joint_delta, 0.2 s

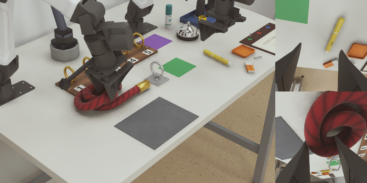R joints 27 7 110 52 71 -57, 340 -138 63, 2 37 -93, -100 7 1, 54. L joints 1 24 77 78 91 0, 396 296 113, 1 2 -100, 3 100 2, 75. Camera 1132 -888 794, -55 62 -55, 74 67 1

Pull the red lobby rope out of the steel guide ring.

R541507407573526531500
